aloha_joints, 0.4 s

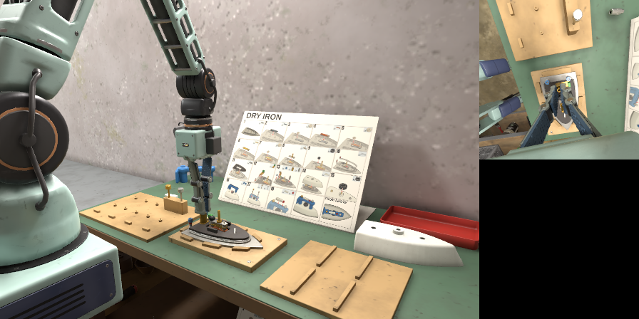R joints -1 22 10 124 -6 35 -82, 417 65 919, 0 0 -100, 99 13 0, 8. Torso joints 368. Base. Camera -108 -480 1204, 75 62 -23, 63 -78 -2
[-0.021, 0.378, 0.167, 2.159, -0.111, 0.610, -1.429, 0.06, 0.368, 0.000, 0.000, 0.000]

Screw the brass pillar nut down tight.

[-0.027, 0.378, 0.161, 2.159, -0.107, 0.610, -1.410, 0.00, 0.368, 0.000, 0.000, 0.000]
